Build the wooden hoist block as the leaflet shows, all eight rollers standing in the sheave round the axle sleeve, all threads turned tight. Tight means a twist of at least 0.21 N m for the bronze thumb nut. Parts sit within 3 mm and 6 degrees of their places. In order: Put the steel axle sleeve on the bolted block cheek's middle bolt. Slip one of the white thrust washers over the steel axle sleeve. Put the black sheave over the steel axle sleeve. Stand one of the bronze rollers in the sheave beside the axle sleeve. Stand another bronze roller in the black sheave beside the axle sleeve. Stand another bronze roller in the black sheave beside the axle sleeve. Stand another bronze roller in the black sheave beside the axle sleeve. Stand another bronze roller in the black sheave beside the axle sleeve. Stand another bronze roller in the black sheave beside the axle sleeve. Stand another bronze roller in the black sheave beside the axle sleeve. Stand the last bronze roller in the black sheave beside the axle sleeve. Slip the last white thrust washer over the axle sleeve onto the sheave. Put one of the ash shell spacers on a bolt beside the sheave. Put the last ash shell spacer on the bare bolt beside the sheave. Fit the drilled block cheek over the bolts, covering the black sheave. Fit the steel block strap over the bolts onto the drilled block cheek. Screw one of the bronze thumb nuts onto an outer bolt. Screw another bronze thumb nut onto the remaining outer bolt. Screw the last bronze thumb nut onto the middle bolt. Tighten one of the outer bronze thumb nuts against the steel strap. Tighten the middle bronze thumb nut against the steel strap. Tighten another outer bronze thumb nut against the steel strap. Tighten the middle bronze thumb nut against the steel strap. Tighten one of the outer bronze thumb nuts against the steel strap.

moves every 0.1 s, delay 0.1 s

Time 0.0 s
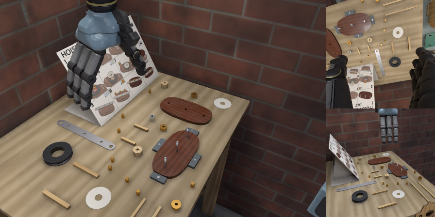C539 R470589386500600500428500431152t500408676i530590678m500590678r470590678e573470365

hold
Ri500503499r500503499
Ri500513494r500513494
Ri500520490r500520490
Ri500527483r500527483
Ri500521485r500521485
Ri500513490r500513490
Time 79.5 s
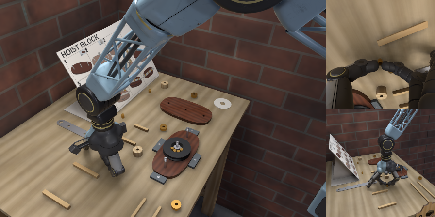C539 R462667384500600500442500582004t500484658i530613666m500512660r470612667e527512344

R503489505i500492505r500494504
R511483513i500492505r500494503
R522480525i500492505r500494503
R533479532r500495503
R540480532500500500500r500493504
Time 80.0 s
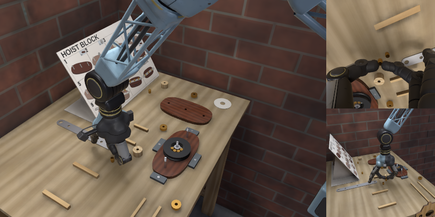C539 R473658396499600500442500582004t500484658i530600674m500512660r470603673e534503350

R539484525500504500500e518478511
R532489517500511500500
R524493510500516499500
R521494507500518499500
R521495506500519499500
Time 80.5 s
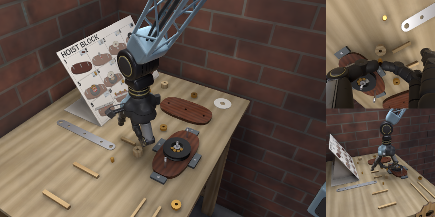C539 R487653403499600500461500592004t500484658i530600675m500512660r470598675e541494352

R522496505500519500500
R522496504500519500500
R522497503500519499500
R522498502500519499500
R522499500500519500500
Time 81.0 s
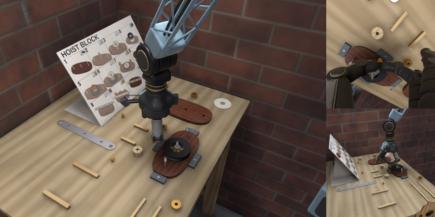C539 R499651405500600500497500600004t500484658i530600675m500512660r470598675e544490350

R523500499500519500500
R522503498500518500500
R519506498500517499500
R515507498500515499500
R510510498500510500500
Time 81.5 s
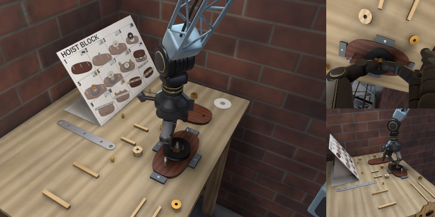C539 R509653405500600500530500595004t500484658i530600675m500512660r470598675e545489348

R505515498500504500500e492508502
R503514499e492509502
hold
hold
hold
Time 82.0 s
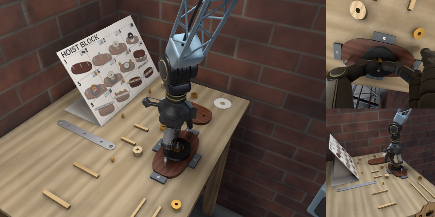C539 R511658404500600500533500594004t500484658i530600675m500512660r470598675e543492349

R500501500
hold
R501501501
R501502501
hold
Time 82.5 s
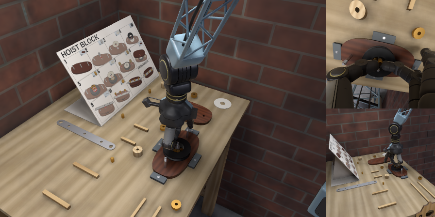C539 R511658404500600500533500594004t500484658i530600675m500512660r470598675e542492350

R500502500
R500502500
R500503501
R500503500
R501502500
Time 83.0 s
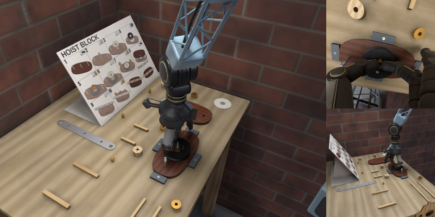C539 R511660404500600500533500594004t500484658i530600675m500512660r470598675e542493350

R501502500
R500503500
R500503500
R500502500
R500501500
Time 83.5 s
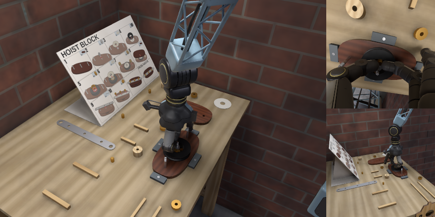C539 R511661404500600500533500594004t500484658i530600675m500512660r470598675e541494351

R500501500
hold
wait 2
Rt500503499m500496498
Rt500500499m500499500
Rt500499500m500501500
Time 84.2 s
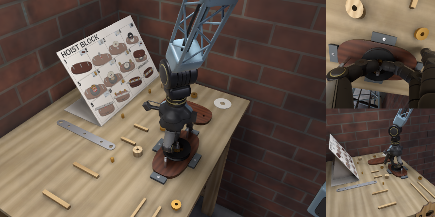C539 R511662404500600500533500594004t500484658i530600675m500512660r470598675e541494351

hold
Rt500498500m500502500
Rt500495500i500512493m500505500r500513492
Rt500497500i500515491r500520488
Ri500513491r500520487
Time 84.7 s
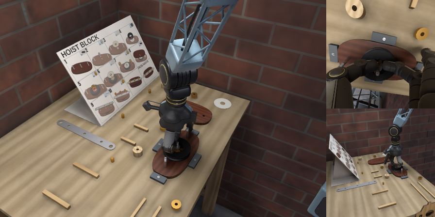C539 R511662404500600500533500594011t500481658i530606671m500515660r470605672e541494351

Ri500508494r500514490
Ri500506495r500508493
Ri500506495
Ri500506495r500504496
Rr500505496
Ri500504497
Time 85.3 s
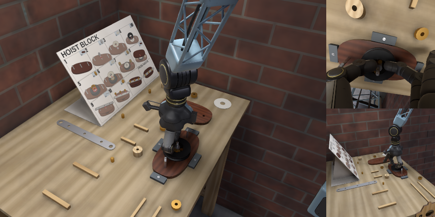C539 R511662404500600500533500594014t500480658i530615665m500517660r470621661e541494351

Ri500505496
R500496500t500499500i500505496m500502500r500501499
R500489500i500505496
R496485499500503500500i500505495
R487486496500506500500t500499500i500504496
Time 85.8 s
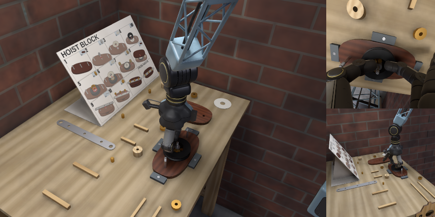C539 R511658404500600500534500594016t500480658i530621660m500519661r470625657e542492349

R475490494500510500500i500504496
R465495492500514500500i500503497
R460498491500517500500
R458500491500517500500
R459502490500517501500i500503497e482524477
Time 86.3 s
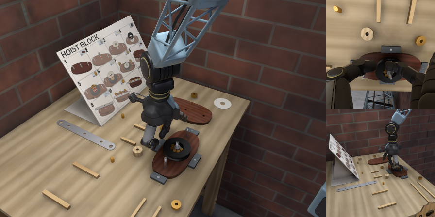C539 R494655400500600500556500583017t500479658i530620661m500519661r470625657e536499337

R459504490500518501500e483525478
R459505490500518501500i500503497
R459505491500518501500i500503497
R461507492500517501500i500503497
R464510491500516501500i500503497
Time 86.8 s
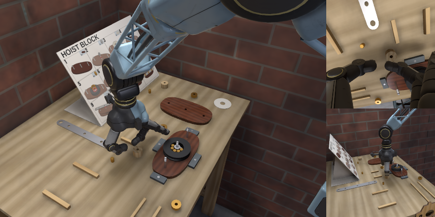C539 R472657395500600500581500559017t500479658i530617663m500519661r470625657e527514327

R472512494500512501500
R485513497i500505496
R495510499i500506495
R499505500i500506495
Ri500505496
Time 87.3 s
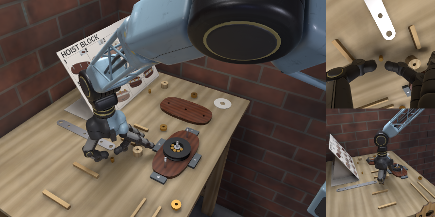C539 R462663392500600500588500547017t500479658i530619662m500519661r470625657e523522326

Ri500505496
Ri500504496
hold
Ri500503497
R501504500i500503497
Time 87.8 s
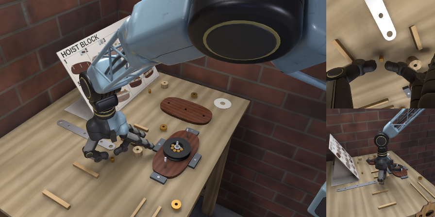C539 R462663392500600500588500547017t500479658i530621660m500519661r470625657e523521326

R502508501
R502510501
R501508501i500503497e497507498
R500505500e498506497
Ri500503497e499502499
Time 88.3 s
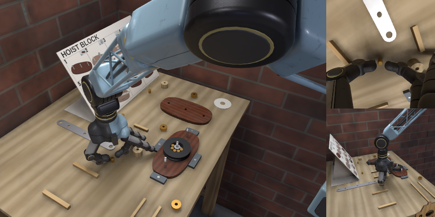C539 R462667393500600500588500547017t500479658i530620661m500519661r470625657e522524326

Ri500503497
Ri500503497
Rt500502500i500506494m500498500
Rt500505500m500494500
hold
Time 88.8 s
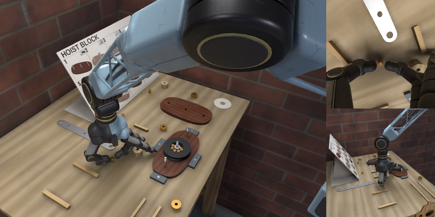C539 R462668392500600500588500547013t500481658i530618662m500517661r470625657e522524326

Rt500504500m500494499
Rt500504500m500494499
Rm500495500
Rt500500499i500505495m500498499r500499501
Rt500501498i500503497m500495497r500496503
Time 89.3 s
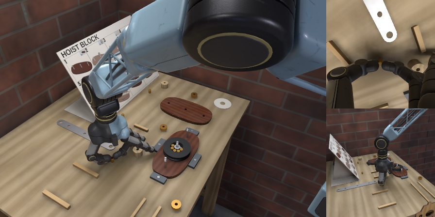C539 R462667393500600500588500547005t500484659i530619662m500512661r470625657e522524326

Ri500501500r500494505
Rt500504498i500499501m500494497r500493506
Rt500505498i500497502r500492506
Ri500495504m500493497r500492506
Rt500506497i500493505m500492496r500492506
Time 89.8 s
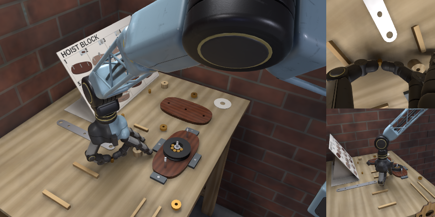C539 R462667392500600500588500547004t500484658i530615665m500511660r470614666e522524326

R501499500i500493505r500492505
R501493500r500492505
R503485501500501500500i500495503r500493504
R514475504500502500500r500493504
R525470506500504500500i500496502r500494503
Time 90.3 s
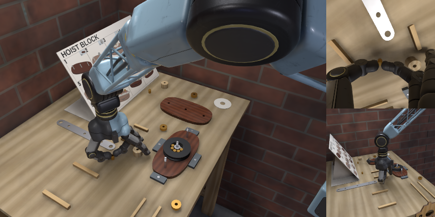C539 R465661393500600500589500546004t500484658i530606671m500511660r470603673e524519326

R535471508500505500500i500496502r500495502
R541475510500505499500i500495503r500496502
R545479511500505499500i500495503r500496502e518473500
R546483511500505499500e517475501
R547486511500505499500e516477504
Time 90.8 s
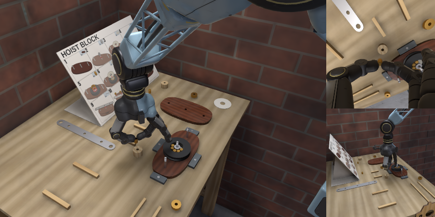C539 R489648399499600501593500536004t500484658i530600675m500511660r470595676e535502326

R548491512500505499500e515479507
R548498513500506499500e512484510
R545506512500505499500e507490513
R535518509500504499500e499500514
R523527506500504499500e491510514
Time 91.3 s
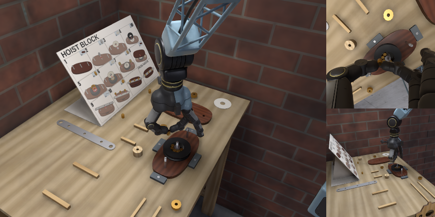C539 R511650405499600501596500528004t500484658i530599675m500511660r470595676e540494333

R511526503
R503518501
R501508500
hold
hold
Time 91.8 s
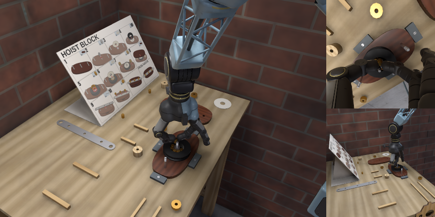C539 R514658406500600500596500526004t500484658i530599675m500511660r470595676e537499337

R500500500
hold
R501500500
R501501500
R501502500
R501502500
R501502500
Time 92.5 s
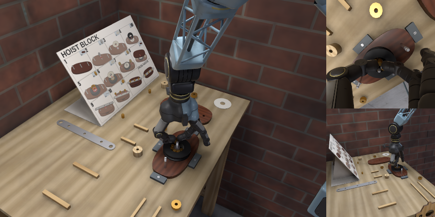C539 R514659406500600500596500526004t500484658i530599675m500511660r470595676e536499337

R500502500
R500502500
R500502500
R501503500
R500503500
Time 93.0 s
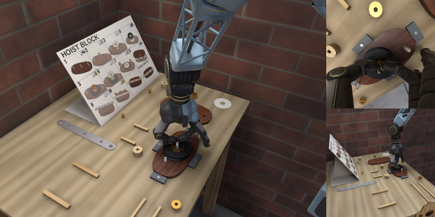C539 R514660406500600500596500526004t500484658i530599675m500511660r470595676e536500338

R500503500
R500502500
R501502500
R501502501
hold
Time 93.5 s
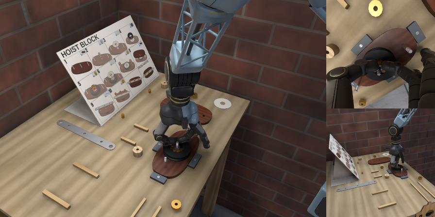C539 R514662406500600500596500526004t500484658i530599675m500511660r470595676e535500338

R500500500
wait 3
Rt500503498m500496498
R500500500t500499500m500499500
Rm500501500
Rt500499500
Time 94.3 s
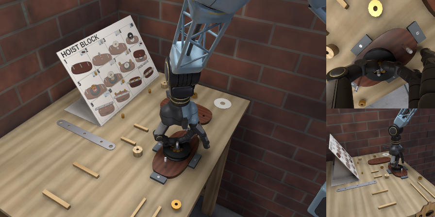C539 R514662406500600500596500526005t500483658i530599675m500511660r470595676e535501338

Rt500498500i500505497m500504500r500505497
Rt500496500i500514491m500506500r500517491
Rt500497500i500515491r500517490
Ri500515490r500516489
Ri500512490r500512491
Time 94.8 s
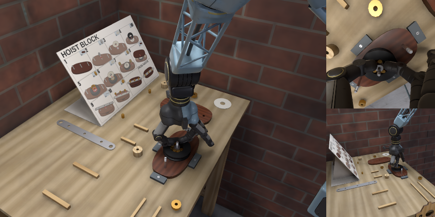C539 R514662406500600500596500526014t500480658i530615665m500517660r470612667e535501338

Ri500508493r500511491
Ri500506495r500507494
Rr500504496
hold
hold
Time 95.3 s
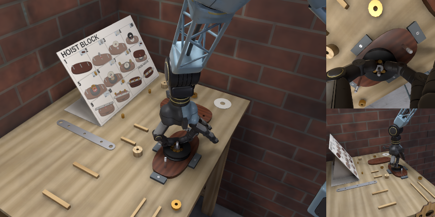C539 R514662406500600500596500526015t500480658i530625657m500518660r470624657e535501338

R500493500t500499500m500501500
R499486502r500501500
R491484508501498500500
R480487517501495500500
R468492526502491501500e491511505
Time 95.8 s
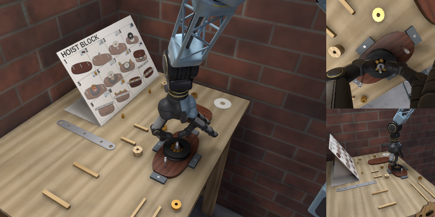C539 R510656409500600501595500530016t500479658i530624657m500519661r470625656e536499337

R462496532503489501500
R460500533503489501500
R459502534503488502500
R460503535503488503500
R460503535504488503500e488521521
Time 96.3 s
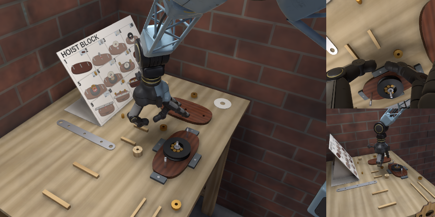C539 R488656427497600506587500550016t500479658i530624657m500519661r470625657e529510346

R460504534504489503500e488523521
R460507533503489503500e489524524
R463509532503489503500
R468511529503490503500
R478512518502494503500
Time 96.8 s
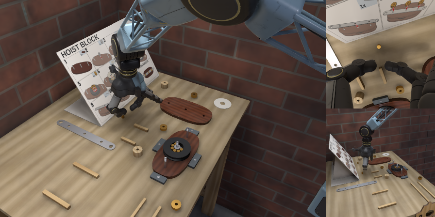C539 R467660445492599510574499567016t500479658i530624657m500519661r470625657e522524358

R490512508
R497508502
R499502501500500501500
hold
R501500500
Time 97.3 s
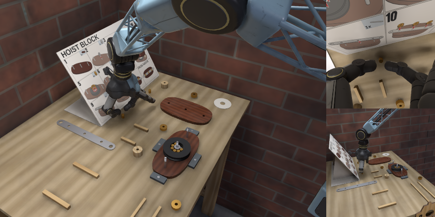C539 R464663447490599510573500568016t500479658i530624657m500519661r470625657e522527361

hold
hold
R501504500
R501509500
R501511501
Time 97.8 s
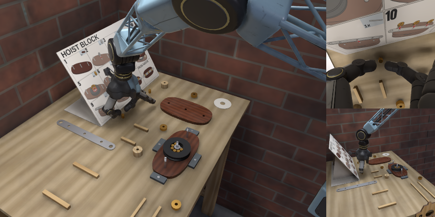C539 R464665447490599510573500568016t500479658i530624657m500519661r470625657e521528362

R501509501
R501506500
R500502499
hold
hold
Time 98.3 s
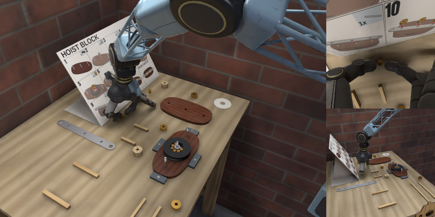C539 R464668447490599510573500568016t500479658i530624657m500519661r470625657e521529363

Rt500502500m500498500
Rt500505500m500494500
Rt500505500
Rt500505500m500494500
Rt500504500m500494500
Rt500499500m500498499
